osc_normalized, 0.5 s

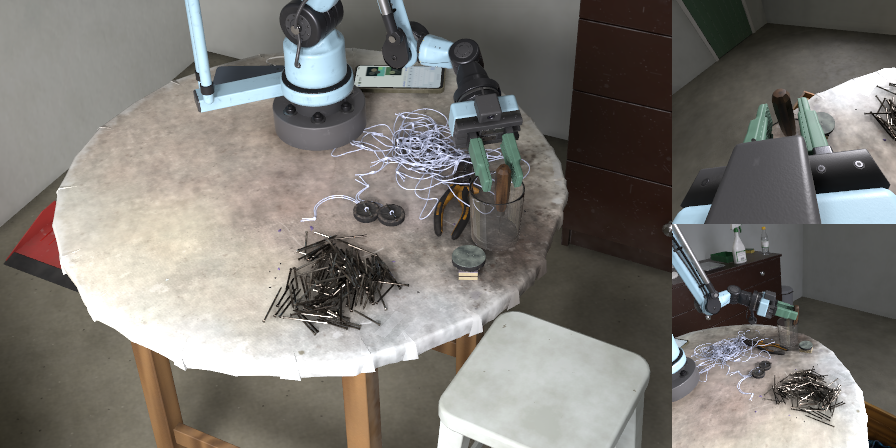R 399 163 126, 93 -11 -35, -12 -99 0, 33. Camera 1558 -351 1091, -75 18 -64, 28 96 -6

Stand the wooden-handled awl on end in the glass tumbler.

[-0.066, 0.009, 0.027, 0.000, 0.000, 0.000, 0.05]
